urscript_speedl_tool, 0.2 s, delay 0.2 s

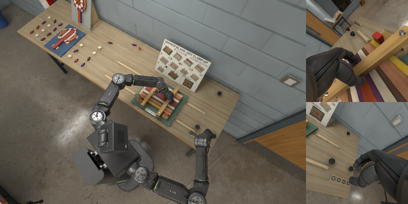R 324 1125 244, -1 100 0, 75 1 66, 27, tips 12 20 104, 20 59 105, 5 59 105, -8 34 56, -18 33 50. L 116 1279 560, -1 100 0, -83 -1 56, 38, tips 12 -14 104, 20 -65 105, 6 -65 105, -9 -33 55, -18 -32 50. Base. Camera 1355, 0 92 39, 100 0 0

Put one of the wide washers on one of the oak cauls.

speedl(in_tool([0.000, 0.000, 0.000, 0.00, 0.00, 0.00]), a=5) # right
rq_move(171) # right
set_thumb([0.000, 0.000, 0.000]) # right
set_index([0.000, 0.000, 0.000]) # right
set_middle([0.000, 0.000, 0.000]) # right
set_ring([0.000, 0.000, 0.000]) # right
set_little([0.000, 0.000, 0.000]) # right
speedl(in_tool([0.000, 0.000, -0.120, 0.00, 0.00, 0.00]), a=5) # left
rq_move(124) # left
set_thumb([0.000, 0.000, 0.000]) # left
set_index([0.000, 0.000, 0.000]) # left
set_middle([0.000, 0.000, 0.000]) # left
set_ring([0.000, 0.000, 0.000]) # left
set_little([0.000, 0.000, 0.000]) # left
set_base([0.000, 0.000, 0.00])
